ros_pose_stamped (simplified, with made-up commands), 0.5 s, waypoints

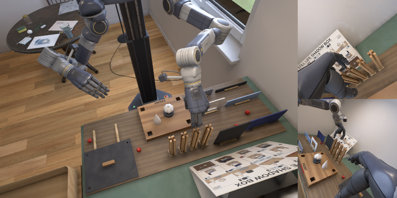R 410 -275 1156, 13 39 -91, 78 53 34, 96, tips 15 -12 123, 21 106 124, 4 106 125, -13 107 122, -28 104 102. L 654 61 1110, -1 0 -100, -100 5 1, 69, tips 15 -5 124, 23 -89 125, 7 -88 125, -10 -41 65, -21 -39 59. Base. Camera 953 -127 1708, -59 7 -80, 27 95 -12
right_pose: {position: {x: 0.4103, y: -0.2749, z: 1.1563}, orientation: {x: -0.437, y: -0.875, z: -0.207, w: 0.028}}
right_gripper: {position: 0.0960}
right_thumb: {thumb_x: 0.0150, thumb_y: -0.0120, thumb_z: 0.1231}
right_index: {index_x: 0.0211, index_y: 0.1056, index_z: 0.1242}
right_middle: {middle_x: 0.0040, middle_y: 0.1063, middle_z: 0.1253}
right_ring: {ring_x: -0.0125, ring_y: 0.1067, ring_z: 0.1216}
right_little: {little_x: -0.0281, little_y: 0.1044, little_z: 0.1022}
left_pose: {position: {x: 0.6542, y: 0.0611, z: 1.1096}, orientation: {x: 0.688, y: -0.726, z: -0.004, w: 0.006}}
left_gripper: {position: 0.0686}
left_thumb: {thumb_x: 0.0150, thumb_y: -0.0048, thumb_z: 0.1244}
left_index: {index_x: 0.0235, index_y: -0.0887, index_z: 0.1254}
left_middle: {middle_x: 0.0066, middle_y: -0.0880, middle_z: 0.1251}
left_ring: {ring_x: -0.0098, ring_y: -0.0405, ring_z: 0.0654}
left_little: {little_x: -0.0214, little_y: -0.0391, little_z: 0.0593}
base: {forward: 0.0000, left: 0.0000, turn_left: 0.000}

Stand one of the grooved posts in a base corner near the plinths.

right_pose: {position: {x: 0.4105, y: -0.2753, z: 1.1564}, orientation: {x: -0.437, y: -0.875, z: -0.206, w: 0.028}}
left_pose: {position: {x: 0.7017, y: 0.0725, z: 1.0939}, orientation: {x: 0.709, y: -0.705, z: -0.002, w: -0.003}}
left_gripper: {position: 0.0682}
left_thumb: {thumb_x: 0.0155, thumb_y: -0.0055, thumb_z: 0.1245}
left_index: {index_x: 0.0234, index_y: -0.0887, index_z: 0.1255}
left_middle: {middle_x: 0.0066, middle_y: -0.0875, middle_z: 0.1251}
left_ring: {ring_x: -0.0098, ring_y: -0.0406, ring_z: 0.0656}
left_little: {little_x: -0.0212, little_y: -0.0392, little_z: 0.0593}
base: {forward: -0.0002, left: -0.0002, turn_left: 0.000}
